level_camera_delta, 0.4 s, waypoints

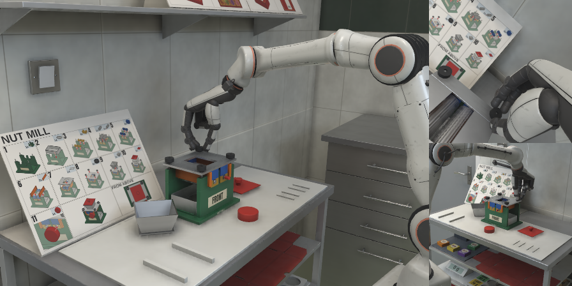R -35 357 1256, -4 100 1, -88 -4 46, 17, tips 18 49 176, 34 88 178, 9 88 177, -14 57 94, -31 55 85. Base. Camera 530, 0 27 96, 100 -2 0

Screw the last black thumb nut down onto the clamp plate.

R498504499500533500483t508537485i496478493m499483493r500500493l501502494 B500500500
